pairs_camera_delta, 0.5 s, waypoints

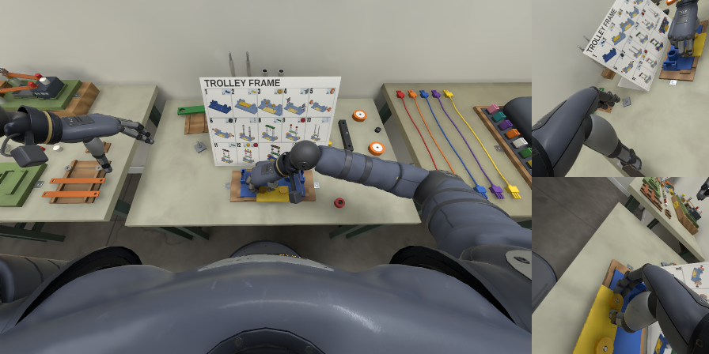R -9 41 618, 0 45 89, -100 -7 4, 29, tips 14 25 124, 24 68 125, 6 71 125, -9 40 62, -21 39 56. L -351 -61 468, 0 45 89, -64 69 -35, 96, tips 15 12 123, 21 -106 124, 4 -106 125, -13 -107 122, -28 -104 102. Base. Head 0 63. Camera 613, 0 -45 -89

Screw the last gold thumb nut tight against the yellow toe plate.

R: position x=+0 y=+0 z=-1 rotation rx=-0.5 ry=-3.9 rz=-7.8 grip=-10 thumb thumb_x=+1 thumb_y=+8 thumb_z=-2 index index_x=-1 index_y=-3 index_z=-1 middle middle_x=+0 middle_y=-7 middle_z=-1 ring ring_x=+0 ring_y=+0 ring_z=+3 little little_x=+0 little_y=+0 little_z=+2 | L: position x=+0 y=+0 z=+0 | base forward=+0 left=+0 turn_left=+0.0
